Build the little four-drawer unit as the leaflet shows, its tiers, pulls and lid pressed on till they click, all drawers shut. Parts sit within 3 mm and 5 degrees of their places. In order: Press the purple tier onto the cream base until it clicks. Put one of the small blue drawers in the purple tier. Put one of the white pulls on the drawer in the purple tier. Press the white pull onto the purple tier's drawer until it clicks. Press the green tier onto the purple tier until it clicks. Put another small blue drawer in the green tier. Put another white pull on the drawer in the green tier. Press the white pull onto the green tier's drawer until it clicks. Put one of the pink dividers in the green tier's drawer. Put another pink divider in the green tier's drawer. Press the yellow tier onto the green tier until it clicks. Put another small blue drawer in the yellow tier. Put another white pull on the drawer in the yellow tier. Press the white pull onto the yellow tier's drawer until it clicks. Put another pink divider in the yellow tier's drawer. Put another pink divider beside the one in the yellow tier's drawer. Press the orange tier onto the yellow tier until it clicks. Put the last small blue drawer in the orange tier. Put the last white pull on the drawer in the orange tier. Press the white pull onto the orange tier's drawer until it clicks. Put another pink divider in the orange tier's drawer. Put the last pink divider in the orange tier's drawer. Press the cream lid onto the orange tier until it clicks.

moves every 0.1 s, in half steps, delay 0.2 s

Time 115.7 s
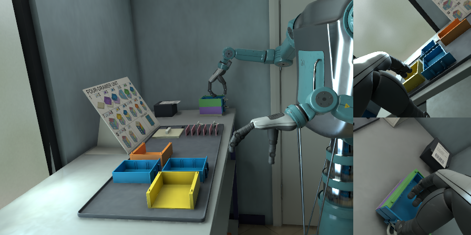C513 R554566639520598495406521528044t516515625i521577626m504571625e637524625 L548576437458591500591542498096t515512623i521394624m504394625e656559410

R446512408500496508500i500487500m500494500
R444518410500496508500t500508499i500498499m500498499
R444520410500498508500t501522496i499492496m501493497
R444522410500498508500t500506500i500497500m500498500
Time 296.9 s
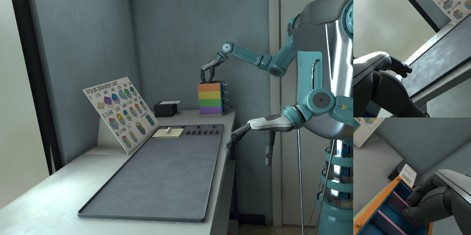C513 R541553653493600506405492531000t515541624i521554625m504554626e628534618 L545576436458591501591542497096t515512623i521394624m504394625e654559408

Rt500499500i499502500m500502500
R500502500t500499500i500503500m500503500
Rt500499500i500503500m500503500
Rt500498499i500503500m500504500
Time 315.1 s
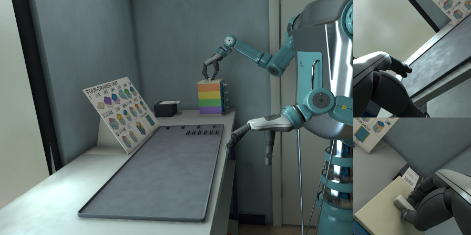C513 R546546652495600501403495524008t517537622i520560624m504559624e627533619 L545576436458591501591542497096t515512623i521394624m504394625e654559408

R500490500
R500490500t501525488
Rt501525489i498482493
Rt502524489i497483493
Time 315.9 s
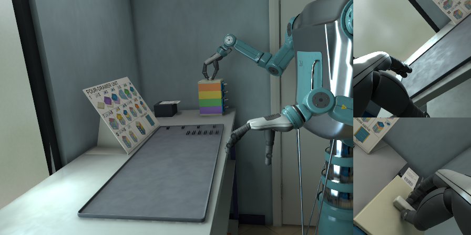C513 R546545652495600501403495524008t517537623i520560625m505560624e627533619 L545576436458591501591542497096t515512623i521394624m504394625e653559408

hold
Rt502522490
Rt502521491
hold
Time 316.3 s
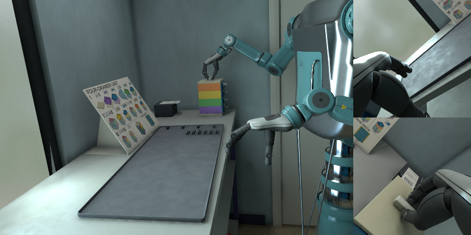C513 R546545652495600501403495524008t517537623i521560625m504560624e627533619 L545576436458591501591542497096t515512623i521394624m504394625e654559408

hold
Rt502524490i499483494m500491497
hold
hold
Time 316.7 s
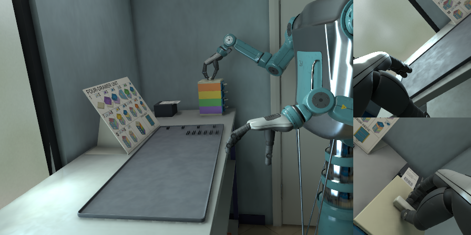C513 R546545652495600501403495524008t517537623i521560625m504560624e627533619 L545576436458591501591542497096t515512623i521394624m504394625e654559408

Rt502522491m500493497
Rt502520492i501485494m500494497
Rt502517493i501487495m500495497
Rt501515494i500489496m501496498
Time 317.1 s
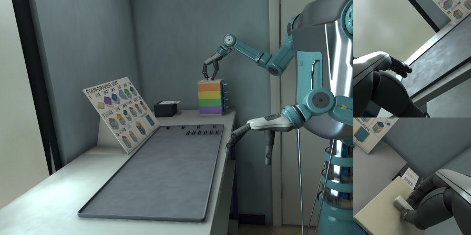C513 R546545652495600501403495524008t517537623i520560625m504560625e627533619 L545576436458591501591542497096t515512623i521394624m504394625e654559408

Rt501514495i499490497
hold
hold
hold
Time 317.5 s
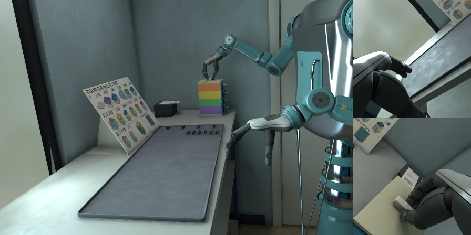C513 R546545652495600501403495524009t517536623i521561626m504560625e627533619 L545576436458591501591542497096t515512623i521394624m504394625e654559408

R500498498
R500502498
R500504498
R502508498t501511496i500493497m500497499
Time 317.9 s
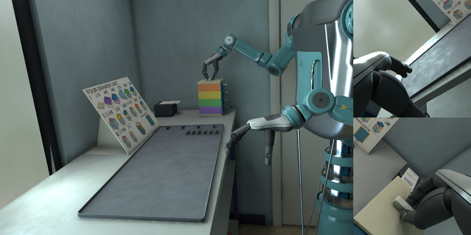C513 R546545652495600501403495524009t517536624i521560626m505560625e627533619 L545576436458591501591542497096t515512623i521394624m504394625e654559408

Rt500503499i500497499m500499500
Rt500499500i500501500m500501500
Rt500498500
Rt500497500i500501500m500502499
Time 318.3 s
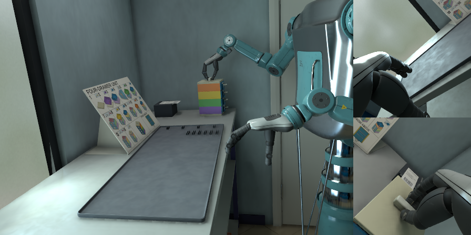C513 R545546652494600502403494524010t517536623i521562626m505561625e627533619 L545576436458591501591542497096t515512623i521394624m504394625e654559408

Rt500497501i500502500m500502500 L500500500
Rt500492501i500506500m500506500
Rt499487501i500508499m500508500
Rt498485501i500505499m500505500
Rt498485501
R502502500t498487501
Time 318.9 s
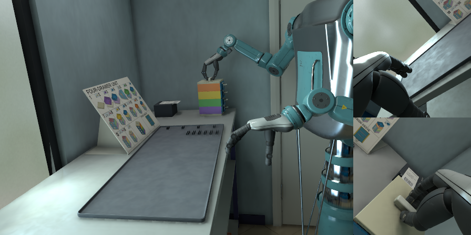C513 R546546652495600501403494524020t517533623i521568626m504567625e627533619 L545576436458591501591542497096t515512623i521394624m504394625e654559408

R502484498t498489501i500499500
R508462500
R527454498t500502500
R552464495t500507500
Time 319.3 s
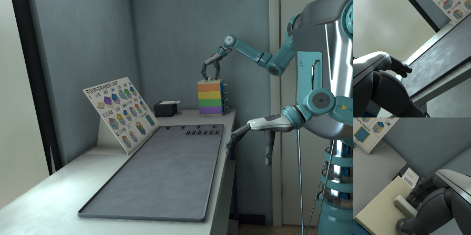C513 R546545651495600501403495524036t515519624i521570625m504569625e627533619 L545576436458591501591542497096t515512623i521394624m504394625e654559408

R580476491
R601482489t500505500
R611486487
R611488487e566516480
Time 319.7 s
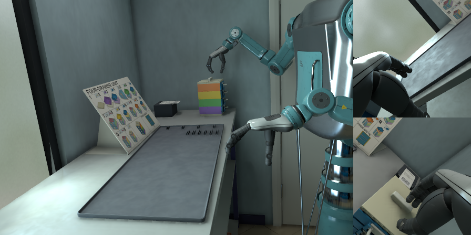C513 R556536651495600501403494524032t515522624i521569625m504569625e631533619 L545576436458591501591542497096t515512623i521394624m504394625e654559408

R609488487e587498484
R607488489e594488484
R588488491e583484483
R565492494e569480484
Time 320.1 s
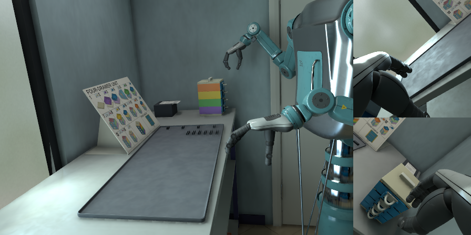C513 R579533648494600502403494525030t515524624i521569625m504569625e645537614 L545576436458591501591542497096t515512623i521394624m504394625e654559408

R535496497e541486491
R515498499
hold
hold
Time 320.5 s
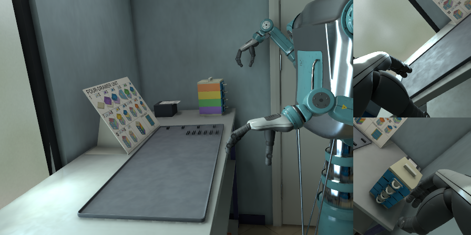C513 R594531646495600501403494524030t515524624i521569625m504569625e659534611 L545576436458591501591542497096t515512623i521394624m504394625e654559408

hold
hold
hold
hold
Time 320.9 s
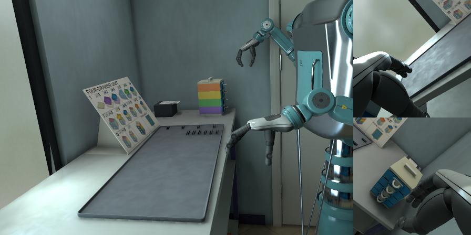C513 R594531646495600501403495524030t515524624i521569625m504569625e659534611 L545576436458591501591542497096t515512623i521394624m504394625e654559408

hold
hold
hold
hold
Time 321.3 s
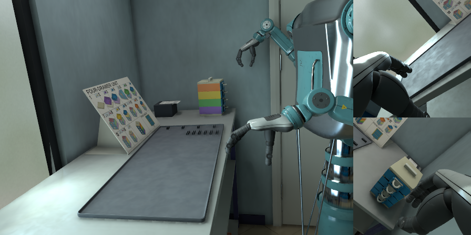C513 R594531646495600501403495524030t515524624i521569625m504569625e659534611 L545576436458591501591542497096t515512623i521394624m504394625e654559408

hold
hold
hold
hold
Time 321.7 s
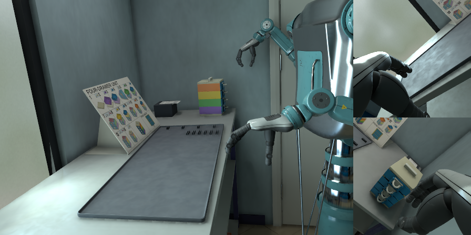C513 R594531646495600501403495524030t515524624i521569625m504569625e659534611 L545576436458591501591542497096t515512623i521394624m504394625e654559408

done
